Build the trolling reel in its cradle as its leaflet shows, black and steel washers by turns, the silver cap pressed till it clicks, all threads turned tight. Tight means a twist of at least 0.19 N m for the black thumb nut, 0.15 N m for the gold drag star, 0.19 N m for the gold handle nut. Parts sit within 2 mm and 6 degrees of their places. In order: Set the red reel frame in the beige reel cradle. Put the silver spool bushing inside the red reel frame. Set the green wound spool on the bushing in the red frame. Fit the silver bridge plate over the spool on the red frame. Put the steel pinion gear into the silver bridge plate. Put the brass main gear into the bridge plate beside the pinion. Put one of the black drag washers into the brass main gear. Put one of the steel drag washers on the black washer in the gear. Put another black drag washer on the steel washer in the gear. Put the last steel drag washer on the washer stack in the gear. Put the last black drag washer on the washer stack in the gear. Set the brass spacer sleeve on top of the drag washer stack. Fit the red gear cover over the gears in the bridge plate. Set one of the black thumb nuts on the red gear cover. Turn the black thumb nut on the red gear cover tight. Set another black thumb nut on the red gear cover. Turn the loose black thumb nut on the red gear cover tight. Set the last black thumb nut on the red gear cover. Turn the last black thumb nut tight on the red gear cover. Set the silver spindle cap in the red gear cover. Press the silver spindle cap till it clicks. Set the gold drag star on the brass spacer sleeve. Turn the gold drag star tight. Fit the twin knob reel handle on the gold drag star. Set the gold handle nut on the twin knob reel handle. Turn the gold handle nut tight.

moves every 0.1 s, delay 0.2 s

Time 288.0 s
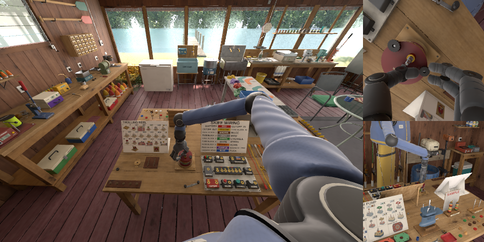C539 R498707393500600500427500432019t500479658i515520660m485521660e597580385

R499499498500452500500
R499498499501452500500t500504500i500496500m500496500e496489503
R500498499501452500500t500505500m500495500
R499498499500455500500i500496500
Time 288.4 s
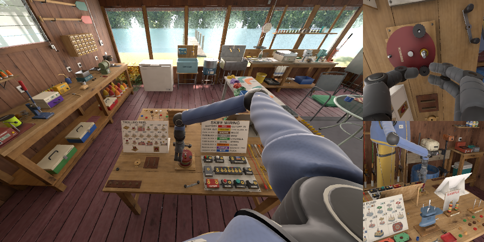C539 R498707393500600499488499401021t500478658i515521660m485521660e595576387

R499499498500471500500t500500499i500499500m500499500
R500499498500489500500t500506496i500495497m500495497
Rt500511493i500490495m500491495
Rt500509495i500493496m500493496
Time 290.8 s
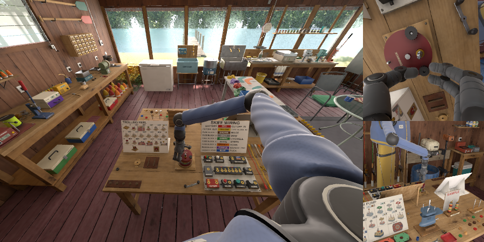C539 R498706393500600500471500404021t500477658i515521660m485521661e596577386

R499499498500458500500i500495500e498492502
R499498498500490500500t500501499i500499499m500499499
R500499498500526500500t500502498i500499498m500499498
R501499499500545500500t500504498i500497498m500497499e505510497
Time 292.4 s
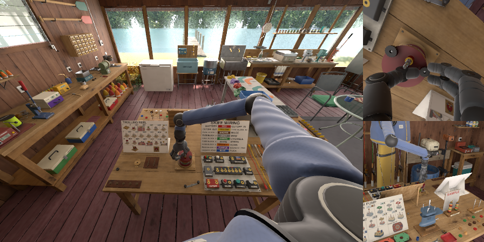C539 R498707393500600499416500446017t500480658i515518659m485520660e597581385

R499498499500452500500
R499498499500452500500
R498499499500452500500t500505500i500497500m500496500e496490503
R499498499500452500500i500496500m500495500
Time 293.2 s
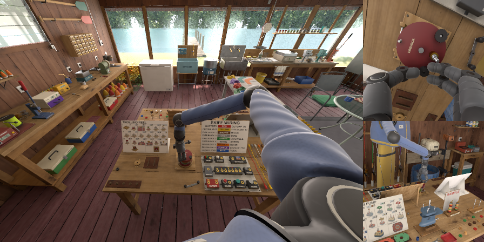C539 R498706393500600500536500407014t500481659i515517660m485518660e593573388

R501499498500550500500i500498500m500498500
R501499498500550500500t500502499i500500501m500499500e506512496
R500500498500543500500t500499500i500503501m500501500
R498501499501510500500t500496500i500506501m500503500
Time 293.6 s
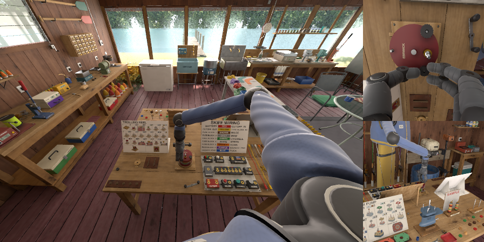C539 R498706393500600500487500401013t500481658i515516659m485518660e595576386

R497502499501476500500
R496501499500457500500t500496501e492491504
R497500498500453500500t500505500i500496500m500496500
R499498498500453500500m500495500
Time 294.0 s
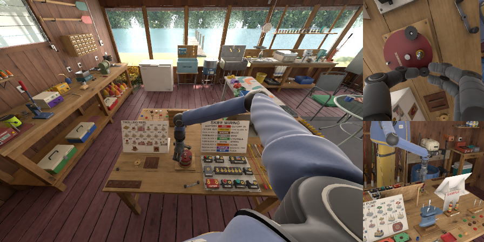C539 R497707393500600500469500405019t500478658i515520660m485520660e595578386

R500498497500457500500t500506500m500495500
R500498497500473500500t500500499i500501500m500495500
R499499497500490500500t500499499m500495500
Rt500503498i500497499m500498499
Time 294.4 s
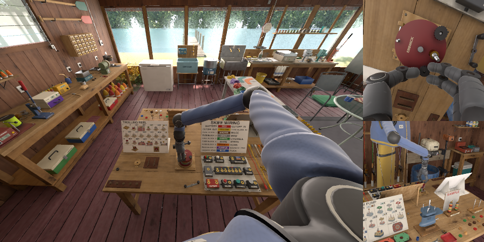C539 R497708393500600500534500406014t500480659i515518660m485516660e593574387

Rt500510495i500492497m500495497
Rt500511495i500492497
R500499499500503500500m500495497
R500499498501506500500t500511494i500491495m500494496
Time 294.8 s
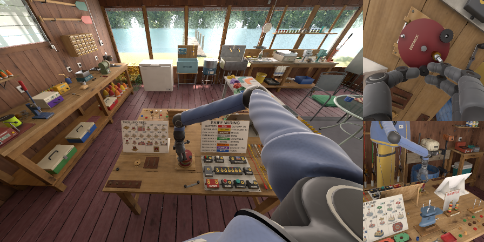C539 R497708393500600500542500409012t500481658i515517660m485513660e593573388

R500499498501510500500t500512493i500489494m500492495
R500499499500513500500t500514492i500488494m500491494
R500499499500515500500t500515491i500486493m500489493e499501500
R500499499500515500500t500516491
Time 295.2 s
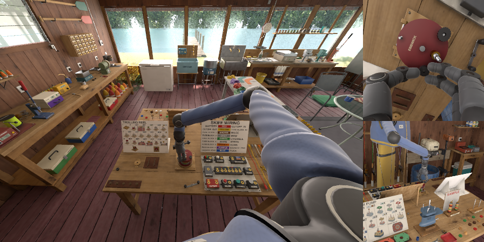C539 R497708393500600500533500406012t500481658i515518660m485514660e593574387

R499499499500512500500
R500499499500509500500
R500499498500507500500
R500499498500506500500
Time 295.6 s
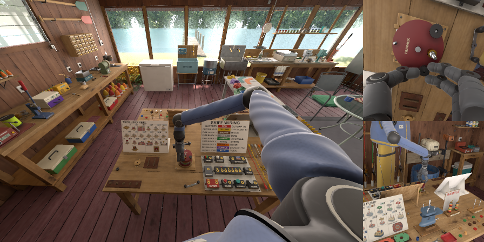C539 R497707393500600500515499401012t500481658i515518660m485514660e593574387

R500499499501505500500
R500499498501505500500
R500499498500506500500
R500499499500506500500
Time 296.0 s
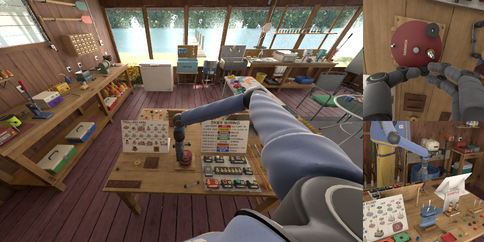C539 R497707393500600500508500400012t500481658i515518660m485514660e593575387

R500499499500506500500
R500499498500506500500
R500499499500506500500i500485492m500488493
R500499499500506500500
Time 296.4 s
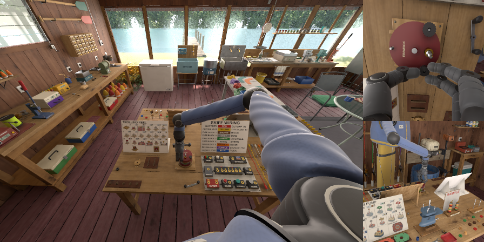C539 R497707393500600500500500400012t500481658i515518660m485514660e594575387

R500499499501506500500
R500499499501506500500
R500499499500506500500
R500499499500506500500
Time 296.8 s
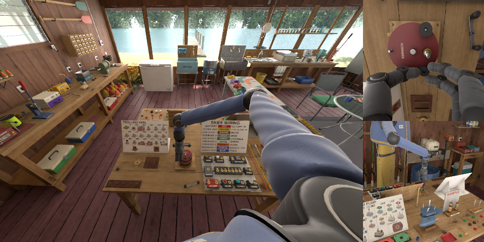C539 R497707393500600500492500400012t500481658i515518660m485514660e594576387

R500499499500506500500
R500499499500506500500
R500499499501506500500
R500499499501506500500
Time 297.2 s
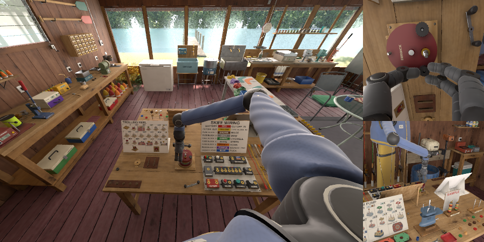C539 R497707393500600499485499401012t500481658i515518660m485514660e594577387

R500499499500506500500
R500499499500500500500
hold
hold
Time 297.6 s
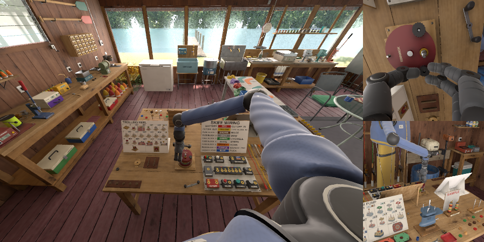C539 R497707393500600499478500402012t500481658i515518660m485514660e594577387

hold
hold
R499499499501504500500
R499499499501507500500
hold
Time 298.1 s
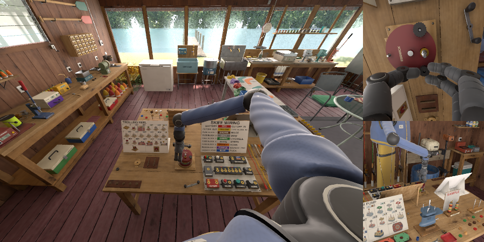C539 R497707393500600500480500402012t500481658i515518660m485514660e594577387

R500499499500503501500
Rt500515492i500485491m500487492
hold
hold
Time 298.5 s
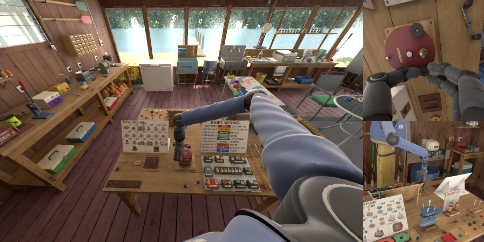C539 R497707393500600500474500403012t500482658i515518660m485515660e595578386

Rt500508496i500492495m500493496
R499498498t500500499i500499500m500499500
Rt500498500i500501500m500502500
R499497499t500497500i500503500m500503500
Rt500496500i500505500m500505500
R499495498t500496500i500505500m500507500
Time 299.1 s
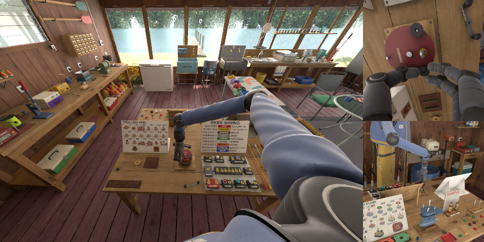C539 R497707393500600500474500403014t500480658i515518660m485515660e595578386

R499490498i500502500m500505500
R498484499t500499500
R492482498500499500500
R482485497500498499500
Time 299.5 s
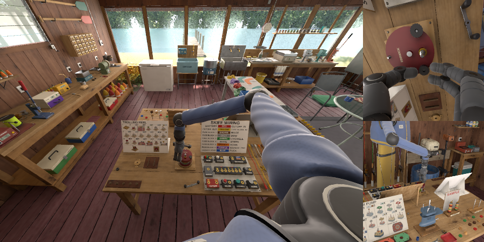C539 R497706393500600500473500404024t500476658i515523660m485522660e596577386

R464491495500495499500e467498510
R447496494500491500500e450500513
R437498493500487500500
R435499493500484500500
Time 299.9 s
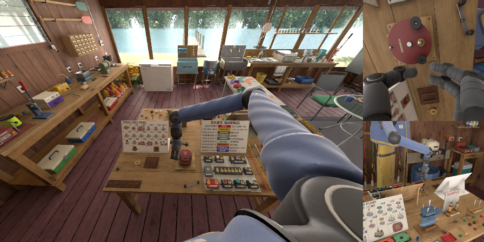C539 R489700393500600500477500403024t500476658i515522660m485522660e589575389

R434498492501481500500
R434499491501478500500e435501504
R434498492501477500500e434499501
R434498493501477500500e435498498
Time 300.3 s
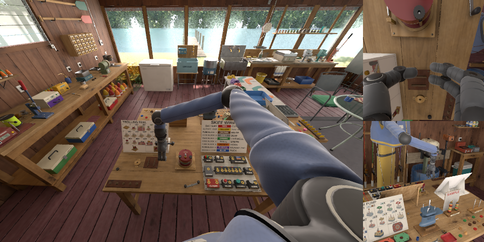C539 R464700389500600500499500400024t500476658i515522660m485522660e564575392

R434499492500477500500e435498495
R434499492500477501500e436498492
R434498492501477501500
R434499492501477501500
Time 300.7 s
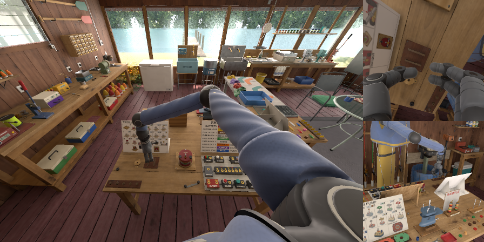C539 R436700387501600500532500405024t500476658i515522660m485522660e535574392

R434502492501477501500
R435507492501478501500
R436519493501480500500
R437531493501483500500
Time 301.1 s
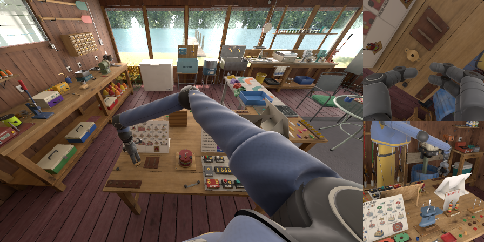C539 R409701384500600500562499421024t500476658i515522660m485522660e509574385

R441538493501487501500
R446538493501490501500
R460531494502494501500
R474520496502497501500
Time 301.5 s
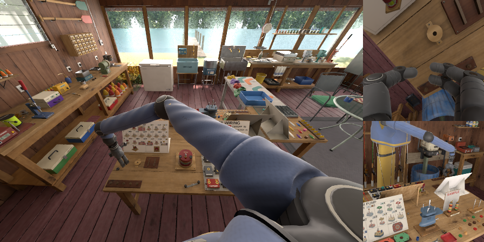C539 R384712381501600499580499439024t500476658i515522660m485522660e481581370

R489509499
hold
R501500500
hold
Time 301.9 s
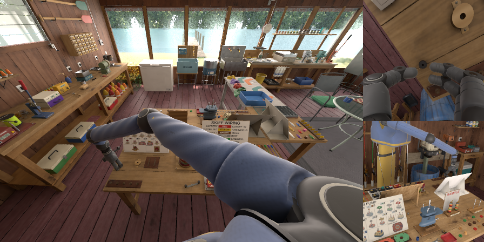C539 R371721380501600500583499445024t500476658i515522660m485522660e467588357

hold
hold
hold
hold
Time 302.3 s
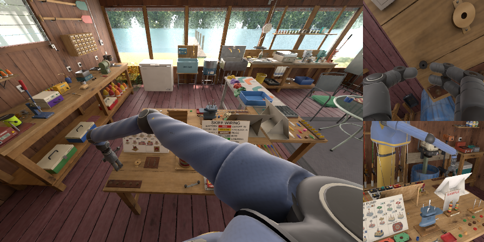C539 R371722380500600500583500444024t500476658i515522660m485522660e466589357

R502499499
hold
hold
hold
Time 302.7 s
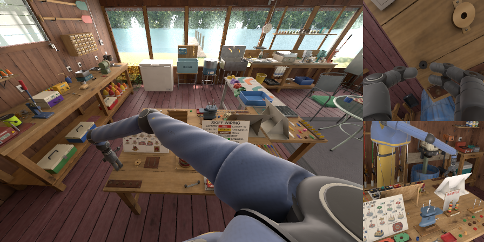C539 R371722380500600500583500444024t500476658i515522660m485522660e467589357

R500505499
R500513500
R500519500
R500519500
R501516499
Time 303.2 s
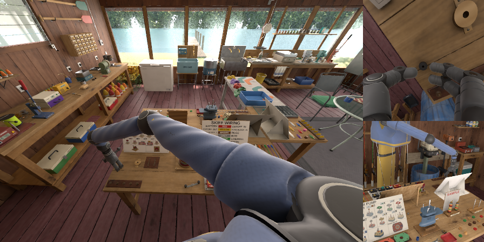C539 R371725380500600500583500444024t500476658i515522660m485522660e466591356

R501510499t500505500i500495500m500496500
R500505499t500506500m500495500
Ri500495500m500495500
Rt500503500i500495500m500495500
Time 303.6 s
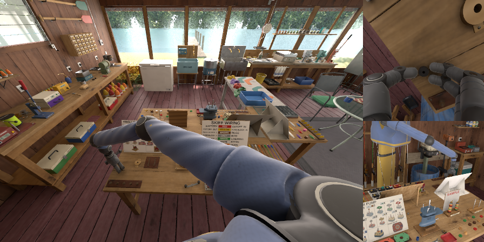C539 R371732380500600500583500444022t500477658i515521660m485522660e464596352

Rt500501498i500498498m500497498
Rt500507495i500494496m500492495
Rt500513492i500490494m500487493
Rt500514492i500490494m500486492
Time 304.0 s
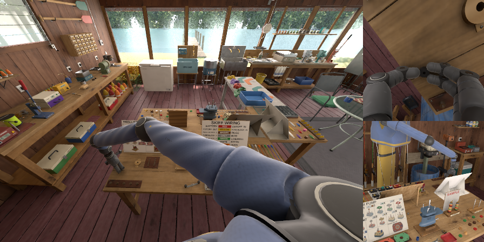C539 R371732381500600500583500444014t500481659i515515660m485519661e464596352

Rt500512495i500491496m500487494
R501498498t500510496i500492497m500488495
R501492499m500488494
R501483499i500492496
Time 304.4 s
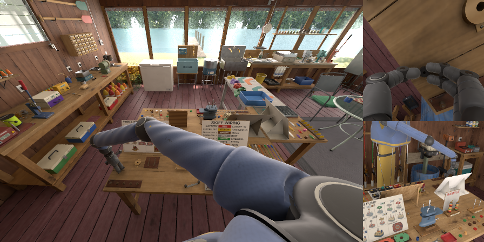C539 R371732381500600500583500444012t500482657i515515659m485518660e464596352

R505466500t500509495e509476516
R511452501500499500500i500493496m500489494
R528445507500497500500
R544446508499495500500t500511494i500491495m500487493
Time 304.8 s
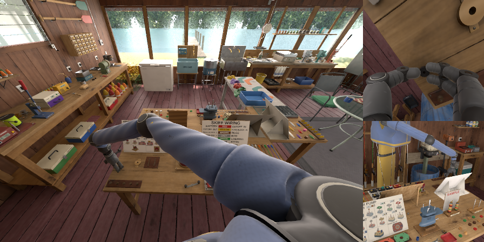C539 R372726380500600501583500444012t500482658i515514659m485518661e467591356

R557447512499492500500t500512493i500490494m500486492
R563449512498489499500
R566461513498486499500t500511494
R566475513499483499500e559469526
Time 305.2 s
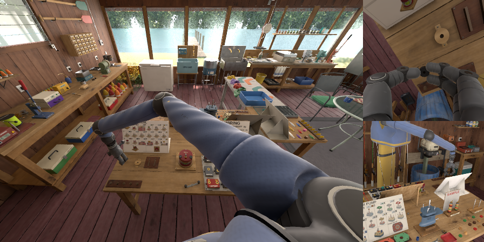C539 R387704384499600502587502450012t500482658i515514659m485518661e486573375

R567489513499480499500
R567496512499478499500
R568500512499478499500
R568498513499479499500
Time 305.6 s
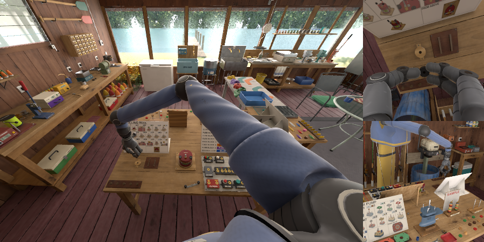C539 R414694389499600501596501472012t500482658i515514659m485518661e511560387

R567498513499479499500
R567499512500479499500e553483506
R566499511500479499500e551485503
R566498512500478499500e553486501
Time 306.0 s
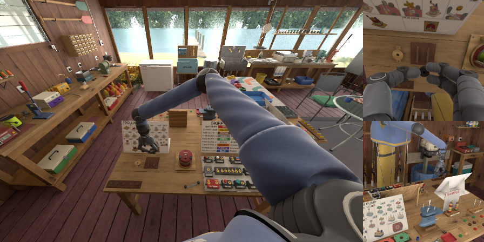C539 R442694395499600500600501503012t500482658i515514659m485518661e536554393

R566497513499479499500e554487499
R566498513499480500500e554488497
R567499512500482499500
R566499512500484499500
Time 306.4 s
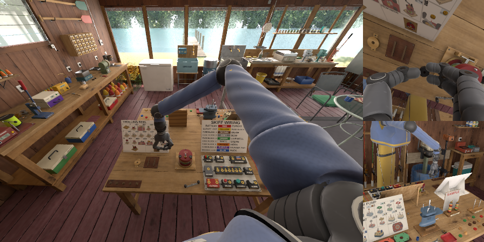C539 R469692401500600500594500534012t500482658i515514659m485518661e558545394

R564501511500488499500
R559500511500492500500
R544505507500495500500
R528509505500497499500e526517494
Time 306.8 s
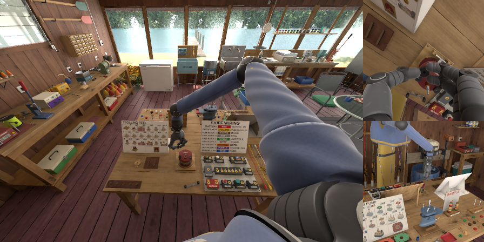C539 R497694407500600500584500555012t500482658i515514659m485518661e581542391

R512510502t500510495i500492495m500487492e516522497
R504508500t500506497i500494496m500490494e511522498
R499504499e507515499
R499504498t500507497e506516499
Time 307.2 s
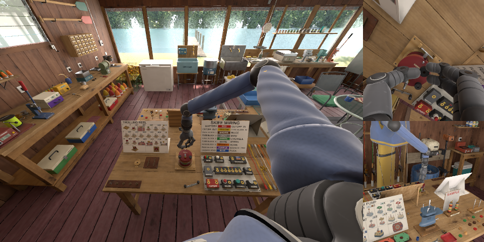C539 R510697410500600500581500559012t500482658i515514659m485518661e594546388

R499502499e506514499
Re505513499
R499500498e505512499
Re506511498
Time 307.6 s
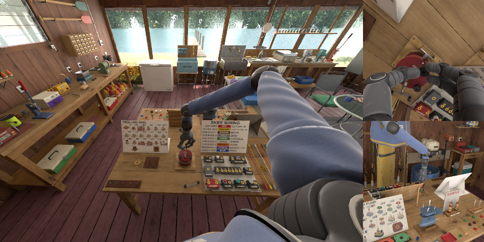C539 R510699410500600500581500559012t500481659i515513658m485517660e596551388

Rt500510495i500494498m500489495
hold
hold
hold
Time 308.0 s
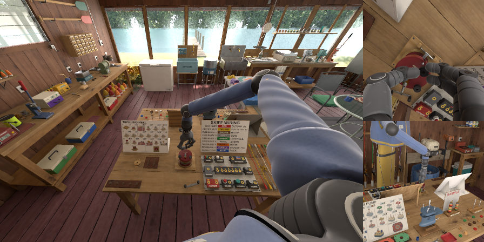C539 R510699410500600500581500559012t500481659i515513658m485517660e598554387

Rt500509495i500496497m500491495
Ri500496498m500491496
R499498499t500508496
Rm500492496
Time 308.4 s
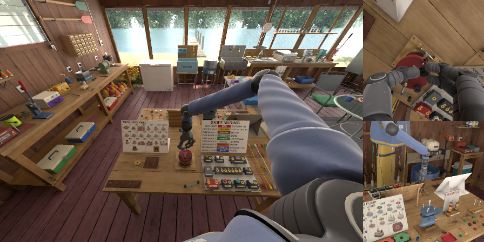C539 R510699410500600500581500559011t500481660i515512659m485517660e598554387

hold
Ri500497499
hold
hold
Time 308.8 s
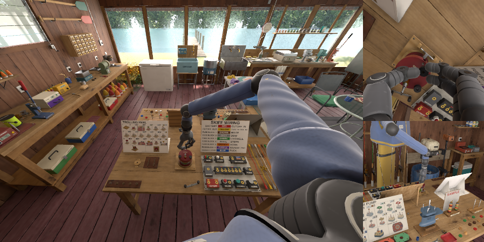C539 R510699410500600500581500559011t500481660i515513659m485517660e598554387

R498500499498500502500
R498501500496500504500
R499502501494500506500
R499502501494500506500t500507496
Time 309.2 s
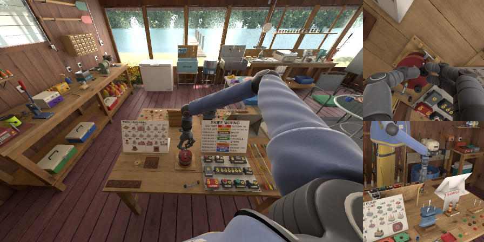C539 R509699410499600498581502559011t500481660i515513659m485517660e598555387

R498503500494500506500
R498502501494500506500m500493497
R499503500496500505500
R499503500
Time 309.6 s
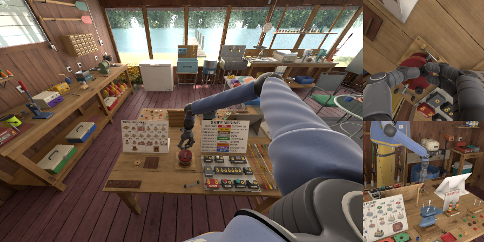C539 R508701410491599489580514558011t500481660i515513659m485517660e602557386

R500504498
R499504498
R500505498
R499505499
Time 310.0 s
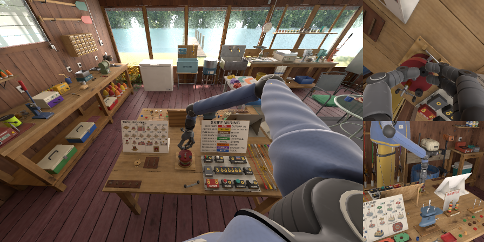C539 R508703411487598487579518558011t500481660i515513659m485517661e603559385

R500505499
R499504499
R500498499
R500498498t500508495m500492496
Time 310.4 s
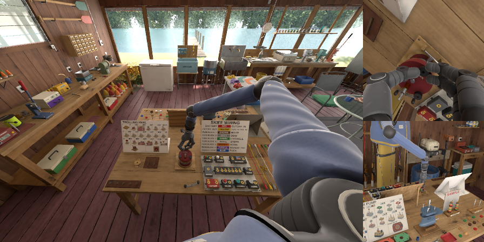C539 R508705411487598487579518558012t500481660i515513659m485517661e603561385

hold
hold
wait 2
R500498498500521500500
R500498497500541500500t500510494i500495498m500491496
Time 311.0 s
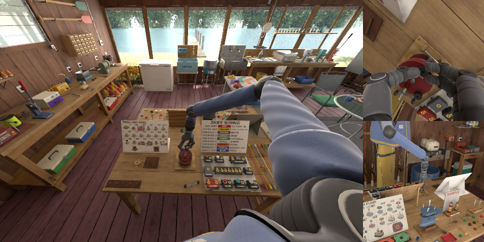C539 R508705411487598487579518558011t500481660i515513659m485517661e603561385

R501498497500550500500
R500498497500551500500t500511494m500490496e521516489
R499498496500551501500
R498498496500550501500e511513493
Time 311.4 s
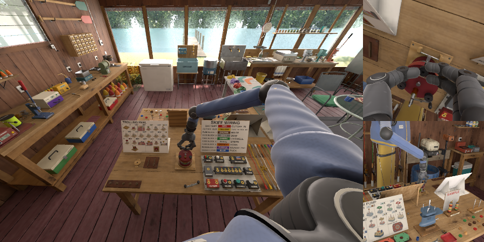C539 R508705411483598494597518517011t500481660i515513659m485517661e610565382

R498499496500549500500t500509494m500491496e506511496
R497499497500547500500i500496498e502511498
R497499497500547500500t500508495m500492496
R497498497500546501500
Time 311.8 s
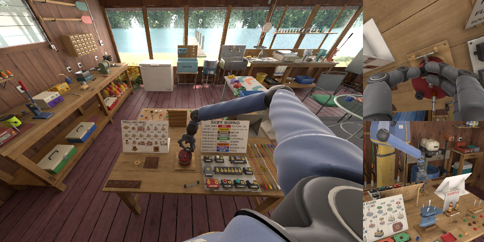C539 R508705411483598507584518449011t500481660i515513659m485517661e615570379

R497499497500545500500i500497498e490510504
R497499497500545500500t500505497i500498499m500496498
R496498497500545500500t500501500i500499500m500499500
R497500498500542499500t500498501i500502501m500501500e479509508
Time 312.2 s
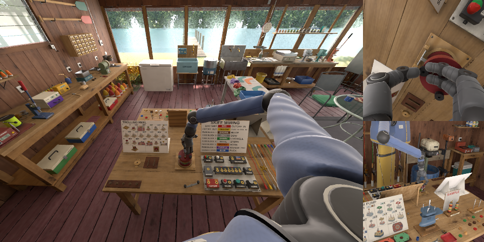C539 R508705411490598516535518408011t500481660i515512659m485517661e613574379

R499503499501515498500t500497500i500504501m500500499
R499503500502482498500t500495500i500506501m500502500
R500503500500463498500i500509501m500503499e509495497
R500501501498457497500t500498499
